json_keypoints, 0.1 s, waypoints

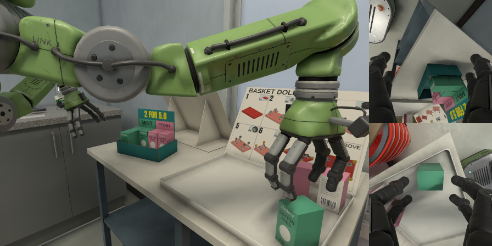R 433 -480 130, 0 0 -100, -90 44 0, 69, tips 18 -42 147, 18 42 147, -18 42 147, -18 -42 146. L 337 300 115, 33 -17 -93, 82 55 19, 126, tips 19 74 147, 18 -74 146, -18 -74 146, -18 74 147. Base. Camera 51 -587 320, 66 72 -23, 73 -68 -1
{"right": {"points": [433.0, -480.5, 250.5, 473.2, -499.6, 130.6, 393.7, -460.7, 130.4], "thumb": [18.4, -42.5, 146.5], "index": [18.4, 42.0, 146.5], "middle": [-18.4, 42.2, 146.7], "ring": [-18.4, -42.3, 146.5]}, "left": {"points": [297.4, 320.2, 226.5, 396.7, 339.4, 129.0, 277.5, 259.7, 101.3], "thumb": [18.6, 74.2, 146.7], "index": [18.4, -74.3, 146.1], "middle": [-18.4, -74.3, 146.4], "ring": [-18.4, 74.4, 146.9]}, "base": [0.0, 0.0, 0.000]}

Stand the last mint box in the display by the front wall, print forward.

{"right": {"points": [432.9, -480.9, 236.7, 470.0, -498.5, 116.8, 396.7, -462.6, 116.7], "thumb": [18.4, -37.5, 146.5], "index": [18.4, 37.0, 146.5], "middle": [-18.4, 37.2, 146.7], "ring": [-18.4, -37.3, 146.4]}, "left": {"points": [297.4, 320.7, 226.3, 396.6, 339.8, 128.8, 277.6, 260.2, 101.2], "thumb": [17.9, 74.6, 146.0], "index": [18.4, -74.8, 146.8], "middle": [-18.4, -74.4, 146.4], "ring": [-18.4, 74.5, 146.8]}, "base": [-0.9, 0.5, 0.000]}
